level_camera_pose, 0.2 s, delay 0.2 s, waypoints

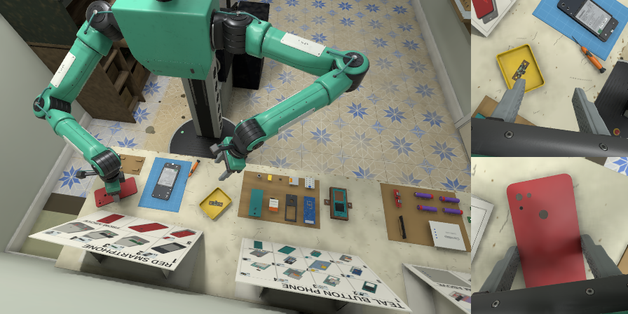R -510 915 350, -27 96 -12, -40 0 92, 77. L -66 754 366, -48 87 -11, -24 -1 97, 60. Base. Camera 1751, -1 88 48, 100 2 0
R372729337473596488460500592077 L484688342452587489476499597060 B500500500

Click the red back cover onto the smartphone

R373729338472595488460500592060 L484688341
